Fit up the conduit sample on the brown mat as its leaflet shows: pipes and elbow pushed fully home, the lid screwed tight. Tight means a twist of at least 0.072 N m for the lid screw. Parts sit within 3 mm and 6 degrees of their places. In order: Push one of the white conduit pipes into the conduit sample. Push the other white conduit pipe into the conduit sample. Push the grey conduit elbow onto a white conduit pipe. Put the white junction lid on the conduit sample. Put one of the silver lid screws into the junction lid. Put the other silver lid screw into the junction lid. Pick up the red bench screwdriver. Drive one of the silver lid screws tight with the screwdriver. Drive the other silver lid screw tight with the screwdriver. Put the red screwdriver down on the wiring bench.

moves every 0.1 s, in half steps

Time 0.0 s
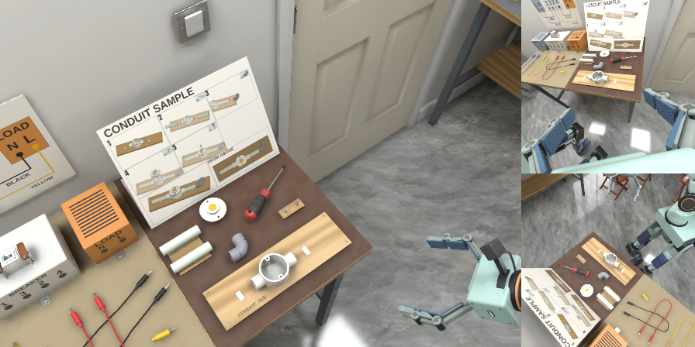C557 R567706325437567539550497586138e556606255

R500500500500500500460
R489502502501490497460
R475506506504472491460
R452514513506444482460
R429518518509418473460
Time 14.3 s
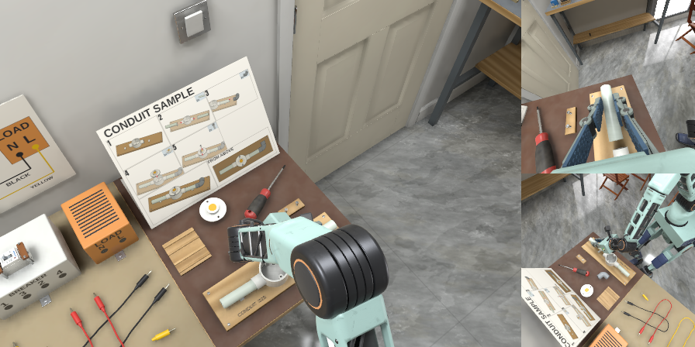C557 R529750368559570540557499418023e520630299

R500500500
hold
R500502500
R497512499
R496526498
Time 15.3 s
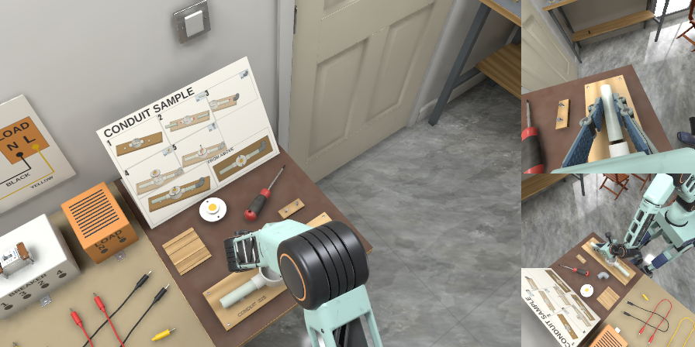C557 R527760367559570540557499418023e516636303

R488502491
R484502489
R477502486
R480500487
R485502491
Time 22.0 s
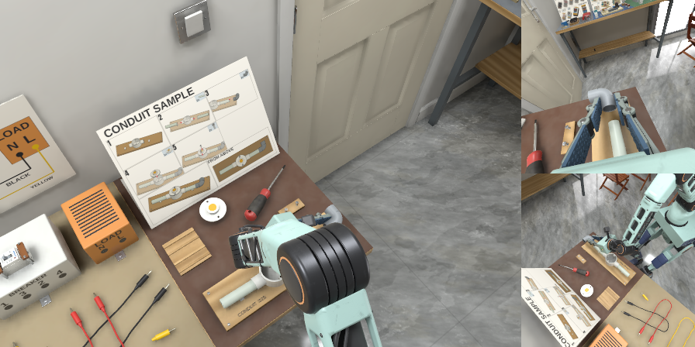C557 R535750372567559546557499418029e516635302

R497514499
R497530499
R496540500501500502500
R494544499
R491534496
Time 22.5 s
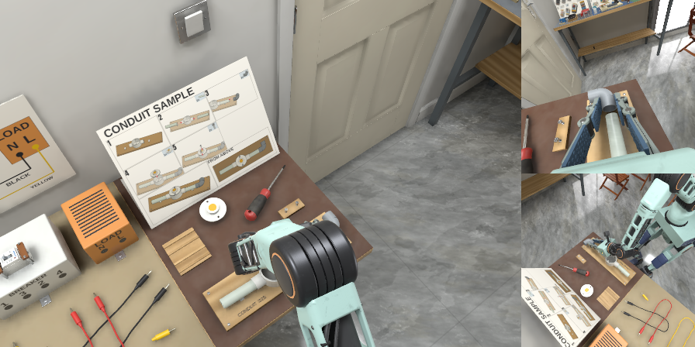C557 R534760372566559546557500418029e514640305

R489522493
R488508491
R486504490
R484500489
R483500487
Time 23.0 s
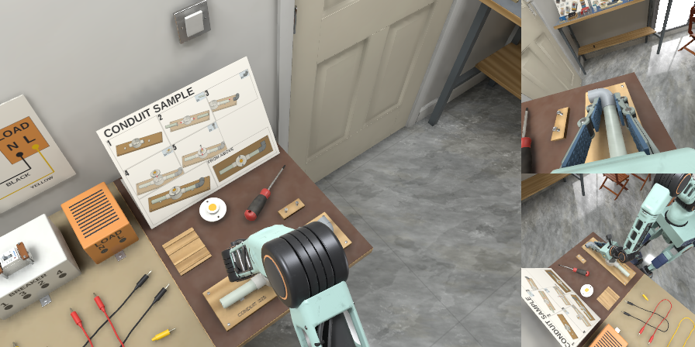C557 R530761369566559546557500418029e511642306

R483500487
R484500489
R491500494
hold
hold
R497502499500500500518
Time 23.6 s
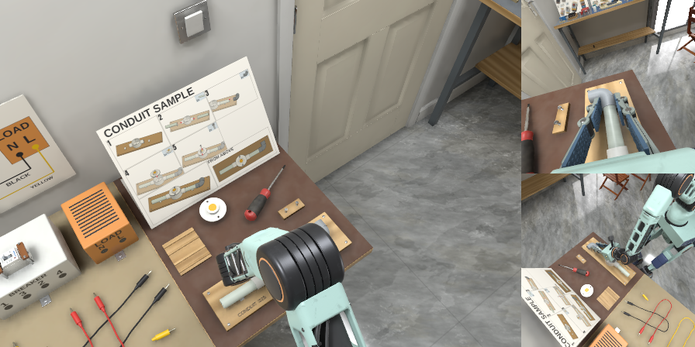C557 R528761367566559546557500418029e509642305

R498498501
R497484499
R497466499500500500513e516476488
R478446506500496500500
R456438516500490500500
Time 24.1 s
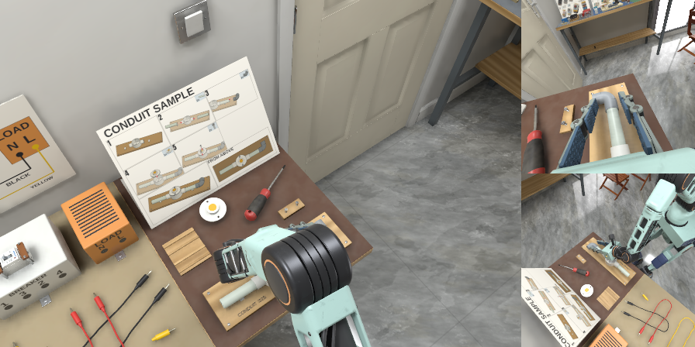C557 R526755368566559547558500419048e511637302

R429456525502484499500
R411484534502480499500
R401500538501480497500
R401502538501478497500
R400500536502478499500
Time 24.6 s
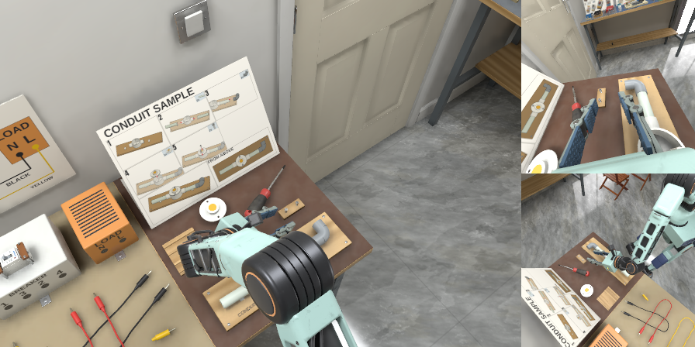C557 R505749376559558557570499428048e504639300

R400500536502478499500
R400500536502478499500
R400500536503476501500e471530506
R400500536504476500500e473532505
R404502536503478498500
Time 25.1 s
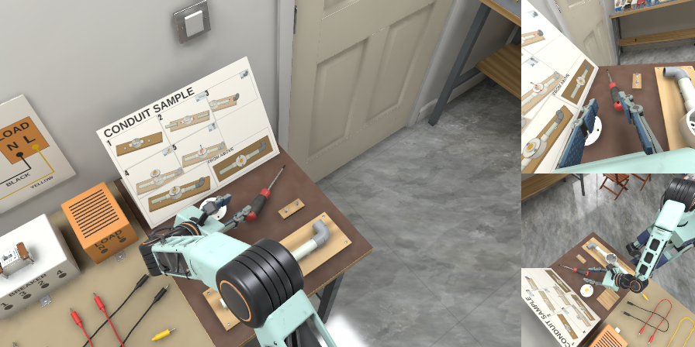C557 R475749386545556569584499446048e495648302

R419514529502480499500
R439524523501484502500
R468530513
R489528505
R498516501
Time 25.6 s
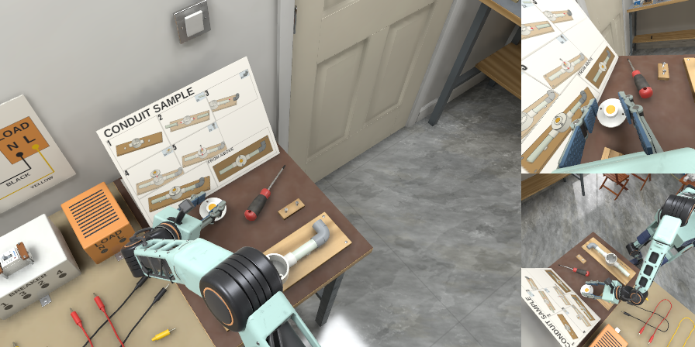C557 R461755391538556574589499454048e489657303

R500506500500498500500
hold
hold
R500508500
R500516500
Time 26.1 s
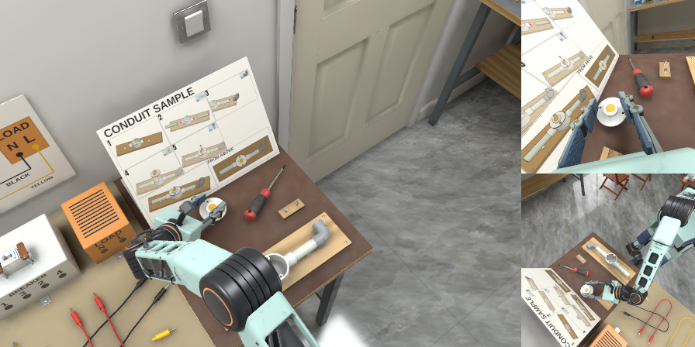C557 R461756391538556574589499455048e489658303

R500520500
R500516500
R499510498
hold
R500500500
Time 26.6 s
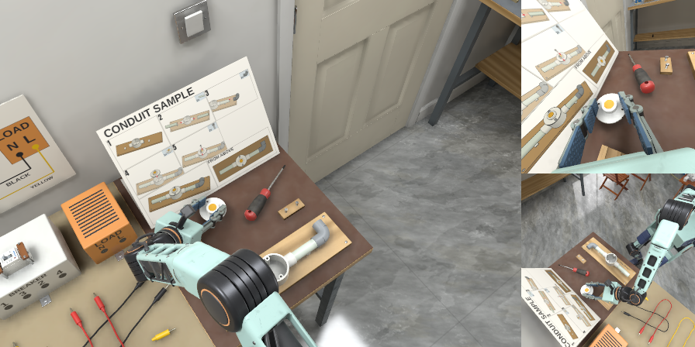C557 R461760391538556574589499455048e488660304

R500500500500498500474
hold
hold
hold
hold
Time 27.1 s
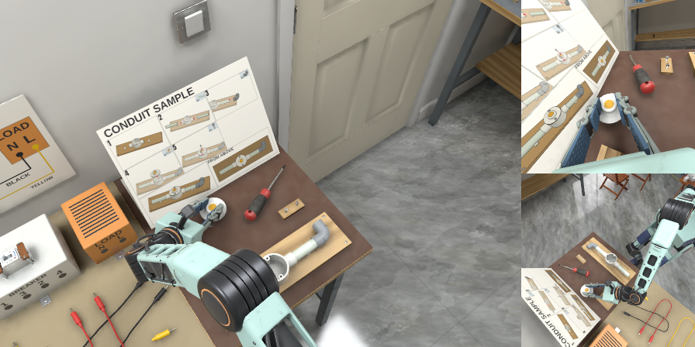C557 R461760391537556574590499456032e488660304

hold
hold
hold
R500486500
R503468498
